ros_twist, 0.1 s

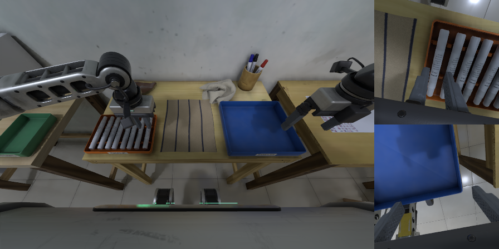R 310 -348 138, 0 0 -100, 0 -100 0, 110. L 357 153 72, 0 -1 -100, 1 100 0, 24. Base. Head 0 56. Camera 111 0 441, 56 0 -83, 0 -100 0

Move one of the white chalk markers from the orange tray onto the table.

right_twist: {linear: {x: 0.000, y: 0.000, z: 0.000}, angular: {x: 0.00, y: 0.00, z: 0.00}}
right_gripper: {position: 0.110}
left_twist: {linear: {x: 0.003, y: 0.003, z: -0.038}, angular: {x: 0.00, y: 0.00, z: 0.00}}
left_gripper: {position: 0.024}
cmd_vel: {linear: {x: 0.000, y: 0.000}, angular: {z: 0.00}}
head: {pan: 0.00, tilt: 0.00}
